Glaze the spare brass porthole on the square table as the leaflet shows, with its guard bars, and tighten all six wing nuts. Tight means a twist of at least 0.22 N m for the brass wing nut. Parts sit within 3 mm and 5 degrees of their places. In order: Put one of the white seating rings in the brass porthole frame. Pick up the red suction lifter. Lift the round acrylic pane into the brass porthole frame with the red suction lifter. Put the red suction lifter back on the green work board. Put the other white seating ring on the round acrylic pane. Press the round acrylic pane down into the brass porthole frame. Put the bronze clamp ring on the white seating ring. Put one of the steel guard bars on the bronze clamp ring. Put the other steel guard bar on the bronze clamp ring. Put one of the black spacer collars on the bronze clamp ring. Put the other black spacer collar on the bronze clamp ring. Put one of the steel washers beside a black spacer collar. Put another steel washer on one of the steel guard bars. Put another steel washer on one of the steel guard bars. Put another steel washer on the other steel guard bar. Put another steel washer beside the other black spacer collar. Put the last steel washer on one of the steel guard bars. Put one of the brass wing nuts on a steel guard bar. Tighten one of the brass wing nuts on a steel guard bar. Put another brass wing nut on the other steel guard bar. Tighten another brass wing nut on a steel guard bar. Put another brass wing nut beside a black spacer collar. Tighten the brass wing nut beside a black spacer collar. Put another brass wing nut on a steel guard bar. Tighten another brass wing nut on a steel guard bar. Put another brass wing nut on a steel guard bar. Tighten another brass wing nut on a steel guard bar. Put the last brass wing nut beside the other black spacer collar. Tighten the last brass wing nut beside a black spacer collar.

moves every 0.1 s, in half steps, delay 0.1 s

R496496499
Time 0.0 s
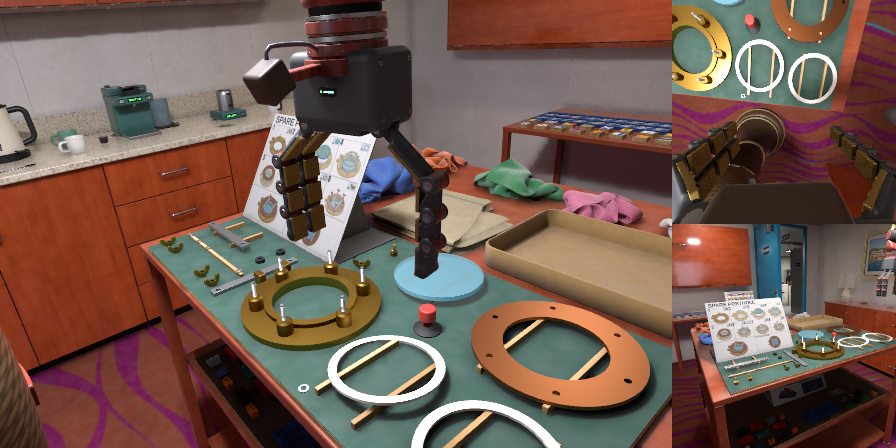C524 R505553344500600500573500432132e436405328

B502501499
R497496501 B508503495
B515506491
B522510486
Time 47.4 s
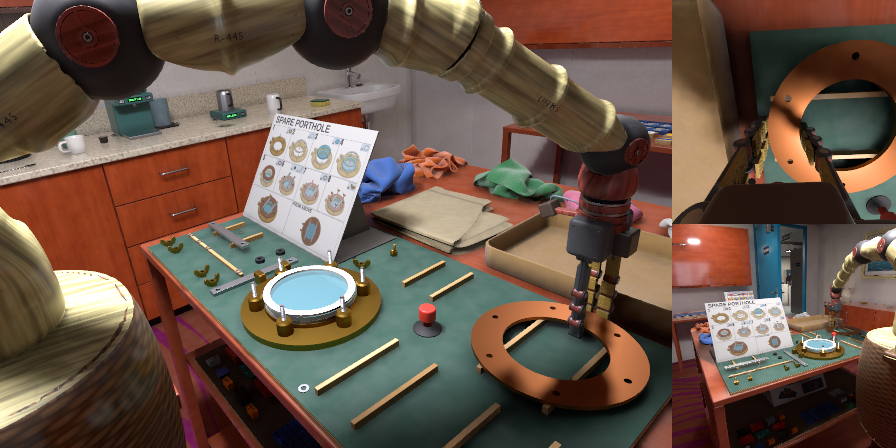C524 R592617401500600500422500438045e501500378

R496494500500500500490
R496494500500500500490
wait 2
R496492500501500498500
R496490500
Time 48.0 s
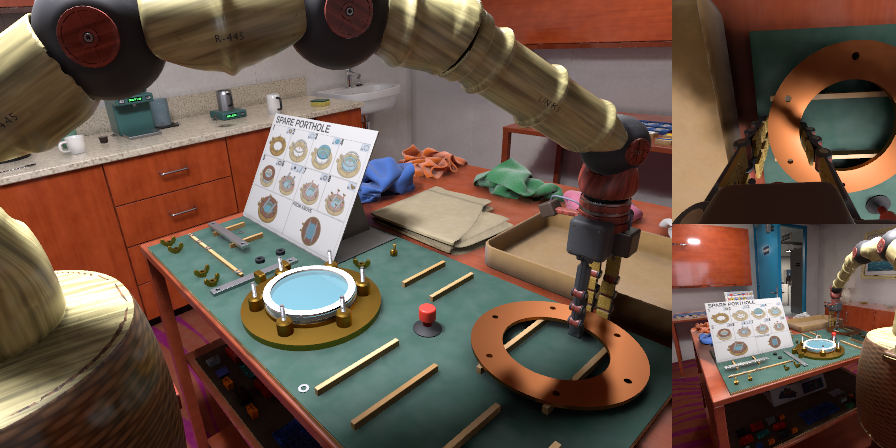C524 R592617401500600500422500438045e501499378

R496484500505500496500
R496478500506500492500
R496472498507500490500
R495468497508500488500
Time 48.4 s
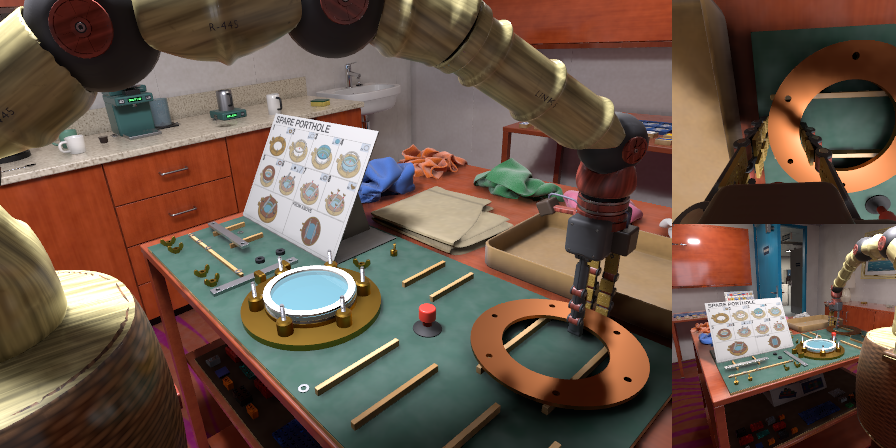C524 R592615401504600503422505438045e499494377

R496462495511500488500
R494458495512500486500
R492454494514500482500
R489450495514500482500
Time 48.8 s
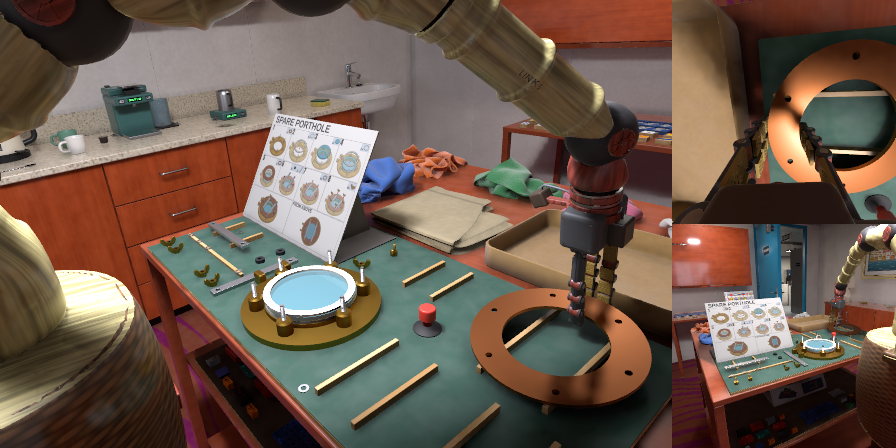C524 R591609400515598512423519439045e493483373

R487446491516500481500
R483442489517500480500
R480440486518500478500
R477438484521500477500
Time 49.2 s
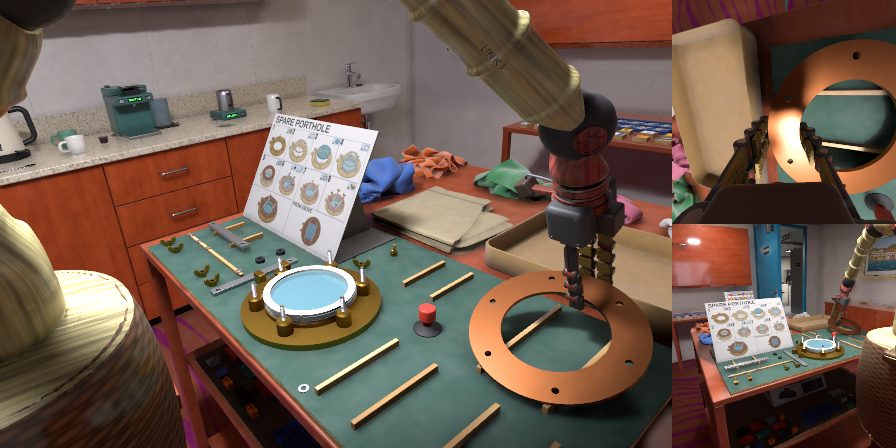C524 R588599398531592525429540442045e484470367

R474438480521500477500
R471440478520500479500
R468442475518500478500
R466446474519500476500
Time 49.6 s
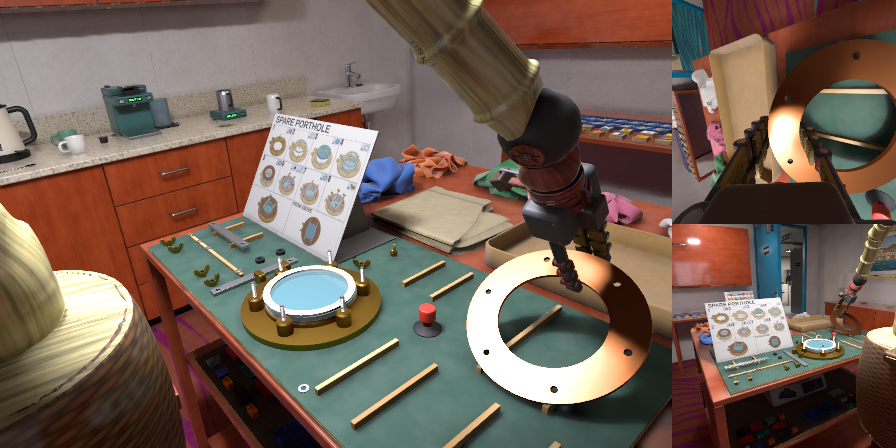C524 R583588394548579538438562451045e469465359

R464448470519500476500
R462452469518500478500
R461456471517500480500
R459460470518500478500
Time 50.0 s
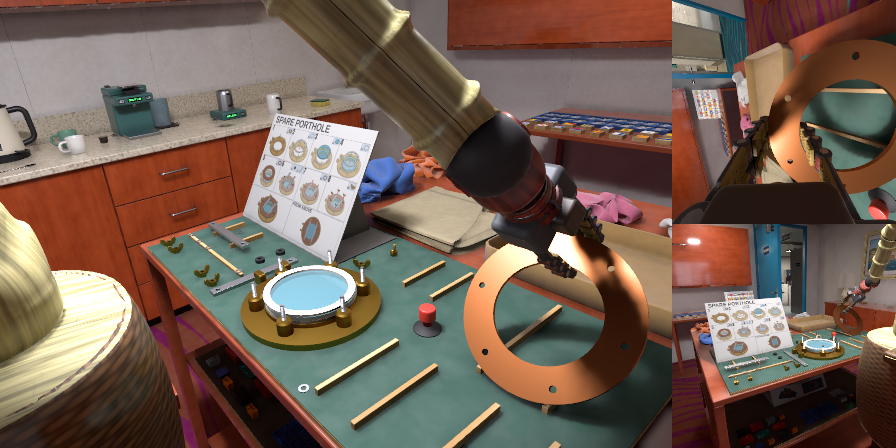C524 R576579388562561549452579462045e451469353

R456462468518500478500e455508479
R456466468518500478500
R457472469517498480500
R459476470516498481500
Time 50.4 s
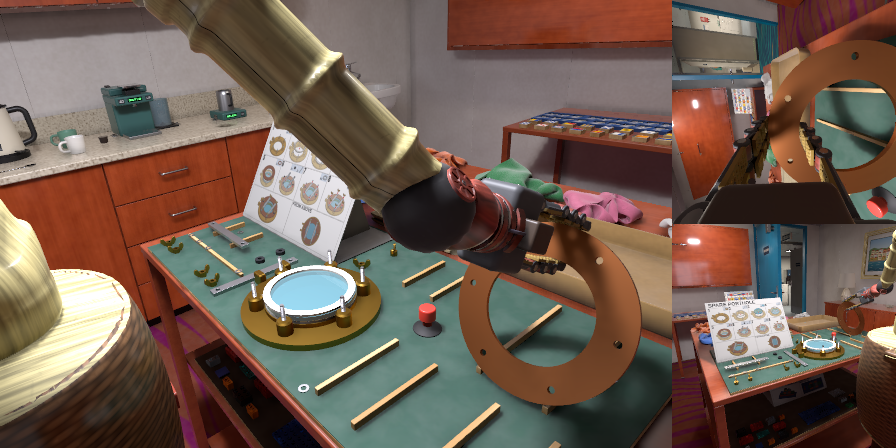C524 R568573382572542556467591474045e443472349

R461480471514498482500
R464482473512500486500
R469486477511500488500
R472488481508498488500
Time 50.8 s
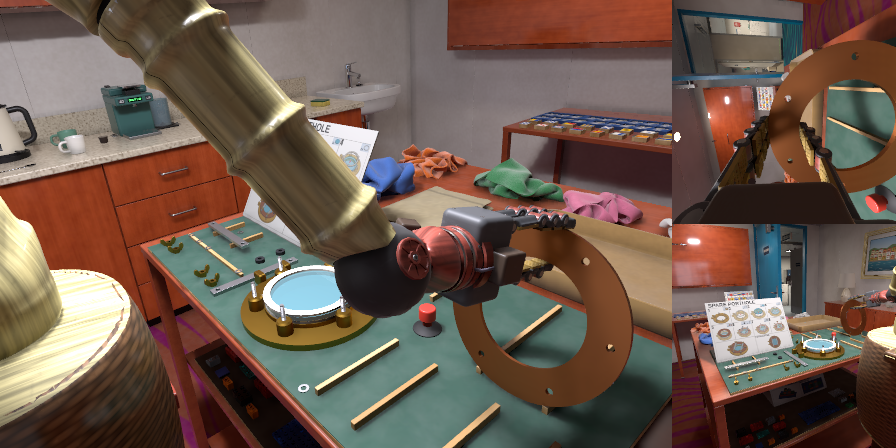C524 R560570375577522560482597486045e439475345

R474490485507498490500
R478490486506498492500
R481492488505500494500
R485492490505500496500
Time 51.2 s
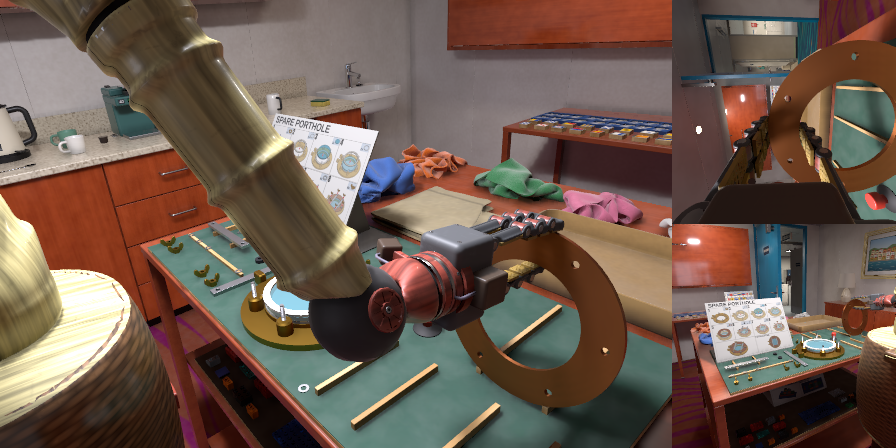C524 R556569372578512561490599493045e440477343

R488492494
R490492497500498500500
R491490500
R493488501499498502500
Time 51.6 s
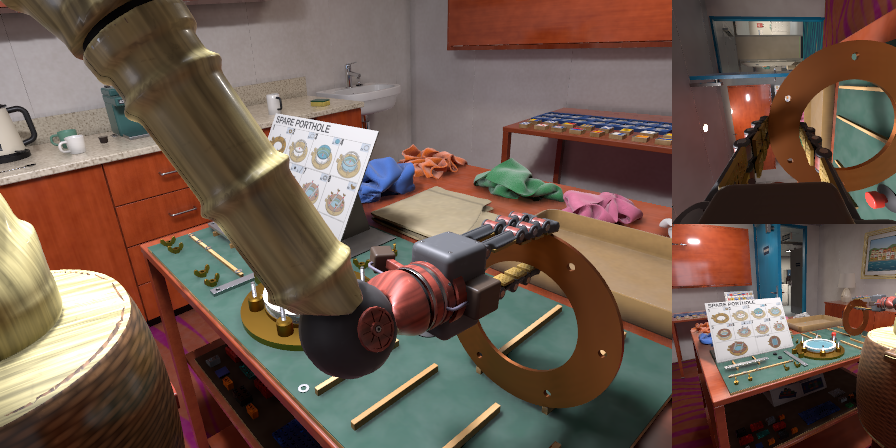C524 R555569371578510562493600493045e441477342

R489482503499494502500
R486476506500492500500
R483470507501490498500
R477468511499488497500
